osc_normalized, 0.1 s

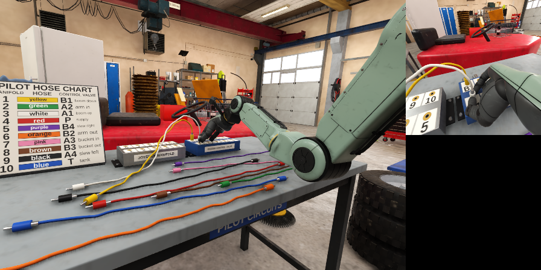R 781 -166 913, 46 43 -78, 70 -72 1, 3, tips 23 40 129, 24 69 131, 8 55 75, -14 52 67. Camera 133 435 1100, 71 -68 -18, -69 -73 4

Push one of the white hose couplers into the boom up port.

[0.001, 0.000, -0.008, 0.000, 0.000, 0.000, 1.00, 0.000, 0.000, 0.000, 0.000, 0.000, 0.000, 0.000, 0.000, 0.000, 0.000, 0.000, 0.000]
